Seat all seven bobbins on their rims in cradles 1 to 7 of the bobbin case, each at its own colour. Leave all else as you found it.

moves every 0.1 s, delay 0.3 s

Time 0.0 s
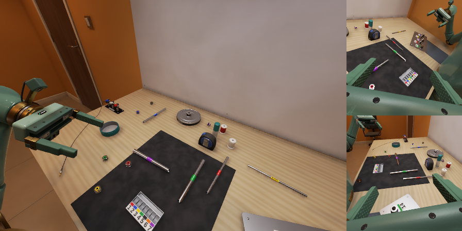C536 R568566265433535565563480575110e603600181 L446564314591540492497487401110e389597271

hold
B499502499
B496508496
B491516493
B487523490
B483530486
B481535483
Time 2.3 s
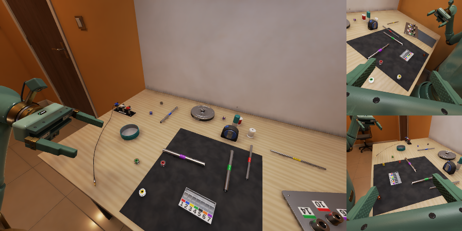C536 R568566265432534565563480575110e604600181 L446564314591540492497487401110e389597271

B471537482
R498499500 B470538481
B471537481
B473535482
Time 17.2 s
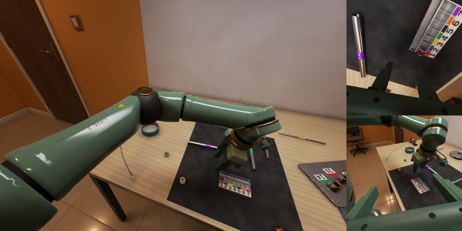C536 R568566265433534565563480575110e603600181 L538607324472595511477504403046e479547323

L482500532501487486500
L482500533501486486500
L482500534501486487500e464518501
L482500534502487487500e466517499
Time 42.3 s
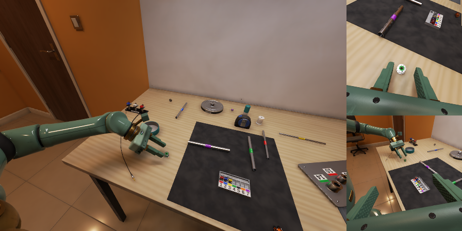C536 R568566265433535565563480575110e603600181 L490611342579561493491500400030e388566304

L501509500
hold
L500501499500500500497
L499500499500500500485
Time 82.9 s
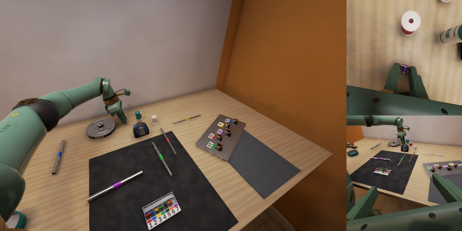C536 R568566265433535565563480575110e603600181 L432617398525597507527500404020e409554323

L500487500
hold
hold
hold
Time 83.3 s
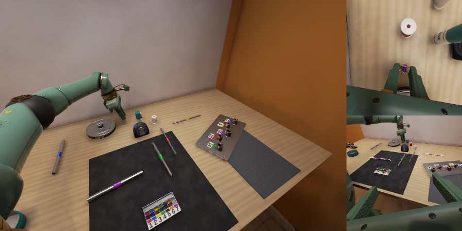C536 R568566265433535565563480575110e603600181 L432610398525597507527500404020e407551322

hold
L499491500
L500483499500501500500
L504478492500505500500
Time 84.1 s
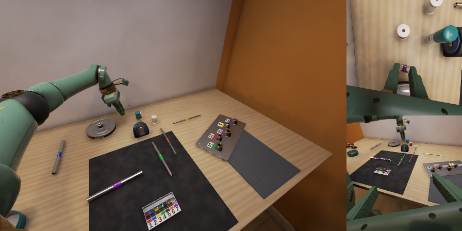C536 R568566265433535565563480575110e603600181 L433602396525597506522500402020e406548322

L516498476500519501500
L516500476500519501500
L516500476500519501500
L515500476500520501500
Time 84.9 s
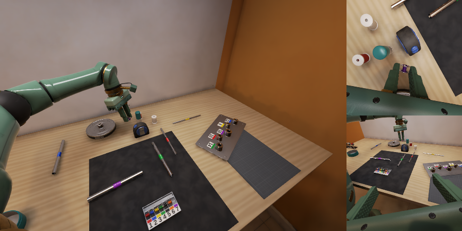C536 R568566265433535565563480575110e603600181 L447598376521598495468502405020e398546317

L515500477500519501500
L515500476500519501500
L515499477500519500500
L515499477501519500500
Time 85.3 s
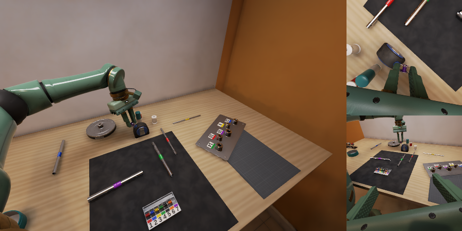C536 R568566265433535565563480575110e603600181 L454599367517598491442502418020e398544317

L515500477501519501500
L515500477501519501500
L515499477500519501500
L515499477500519500500
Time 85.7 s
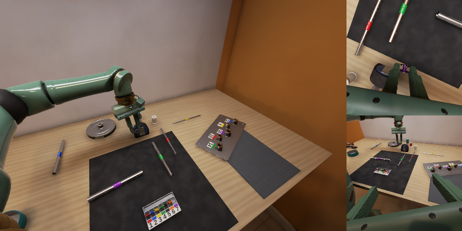C536 R568566265433535565563480575110e603600181 L460599357513598488422503438020e398544317

L515499478501519500500
L515500478501519500500
L516500477501519500500
L515500477501518500500
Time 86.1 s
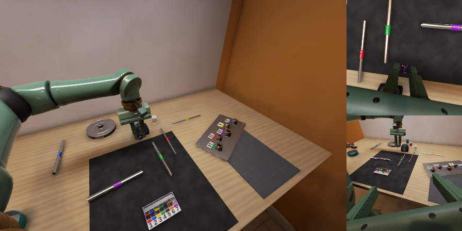C536 R568566265433535565563480575110e603600181 L467599347508599486407502463020e400544318

L515499478501518500500
L515499478501519500500
L515499478501519500500
L516499478501519500500
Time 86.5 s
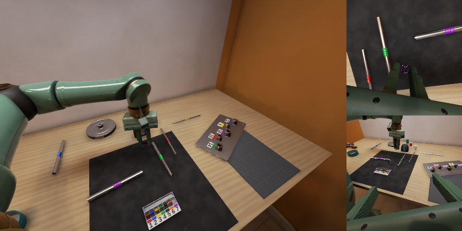C536 R568566265433535565563480575110e603600181 L473599338504599487401502490020e403543320

L516500478501519499500
L515500478501519499500
L515499478501519499500
L515499478501519500500
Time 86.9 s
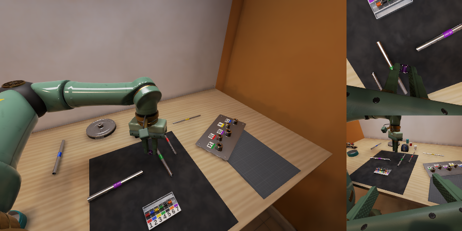C536 R568566265433535565563480575110e603600181 L480599328500599488402502519020e408542323

L516500478501519500500
L516500478501519499500
L515500478501519499500
L515500478501518499500
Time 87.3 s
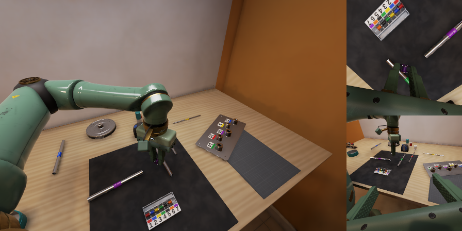C536 R568566265433535565563480575110e603600181 L486599320498600491410502543020e415542326

L516500479501518499500
L516501479501519499500
L515504479501519499500
L514508481501517499500
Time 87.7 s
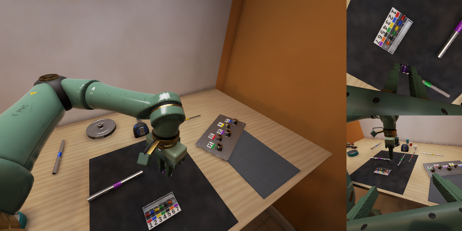C536 R568566265433535565563480575110e603600181 L494599310496600494427501569020e425541329

L512512483501514500500
L507517489501509500500
L503520495500504499500
L500518498
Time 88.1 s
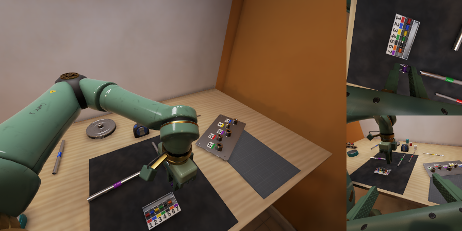C536 R568566265433535565563480575110e603600181 L501602301496600497448500585020e436540331

L500514500
L500509500
hold
hold
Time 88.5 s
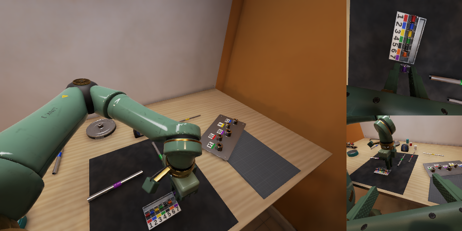C536 R568566265433535565563480575110e603600181 L502609299496600497453501588020e440545332

hold
L499501499
L498502498
L498503497501500500500
L498503497
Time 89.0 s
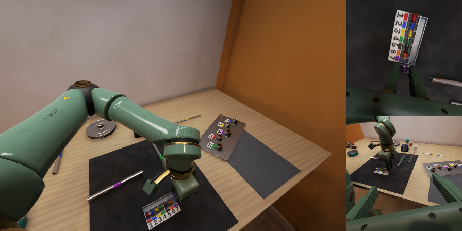C536 R568566265433535565563480575110e603600181 L502611299496600497453500588020e440546332

L497503497501500500500
L497504497
L498504498
L498503498
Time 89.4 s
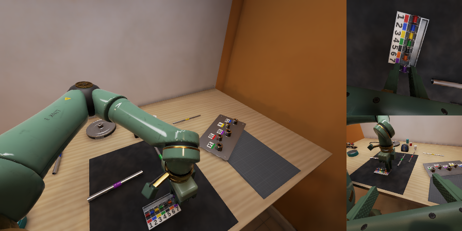C536 R568566265433535565563480575110e603600181 L501612298496600498453500588020e440547332

L498502499
L498502499
hold
L499502499
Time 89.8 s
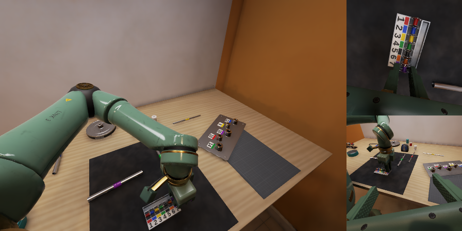C536 R568566265433535565563480575110e603600181 L500614297496600499453499588020e440548332

L500502499
L500503500
hold
L500501500
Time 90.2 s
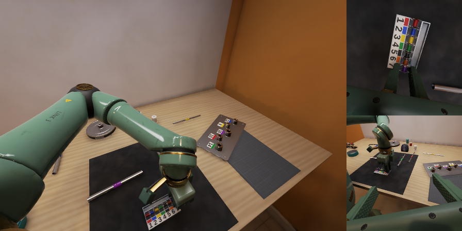C536 R568566265433535565563480575110e603600181 L500615297496600499453499588020e439548332

hold
hold
hold
L500499500501500500510
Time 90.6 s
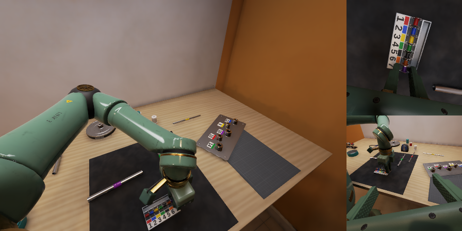C536 R568566265433535565563480575110e603600181 L500616297496600499453499588020e440549332

hold
L500500499500500500500
hold
L500496500
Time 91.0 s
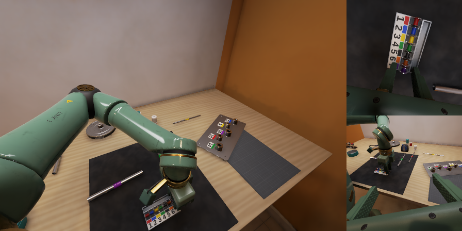C536 R568566265433535565563480575110e603600181 L500616297496600499453499588030e440549332

L500488500
L500478500500500500509
L499467500
L499459499500500500516
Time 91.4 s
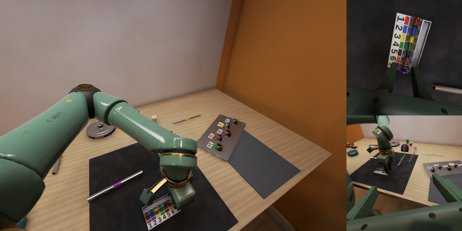C536 R568566265433535565563480575110e603600181 L500616297496600499453499588030e440548332

L500456499
L500461500500500501506
L500471500
L500483500
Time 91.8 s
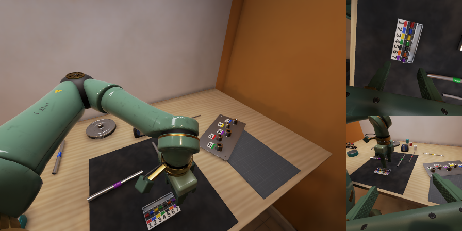C536 R568566265433535565563480575110e603600181 L500602297496600499453499588054e439540332

hold
hold
hold
hold
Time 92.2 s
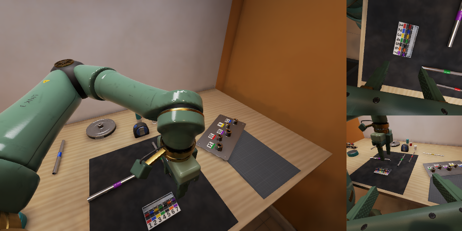C536 R568566265433535565563480575110e603600181 L500590297496600499453499588060e438532331

hold
hold
hold
hold
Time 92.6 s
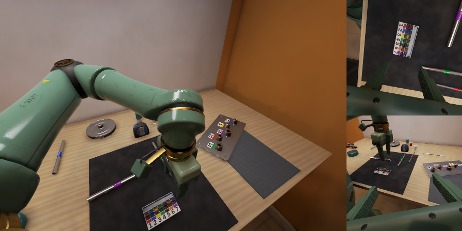C536 R568566265433535565563480575110e603600181 L500590297496600499453499588060e439532331

hold
hold
hold
hold
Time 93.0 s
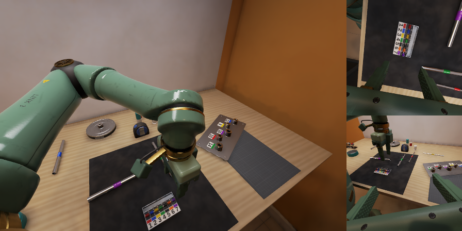C536 R568566265433535565563480575110e603600181 L500590297496600499453499588060e439532331

done
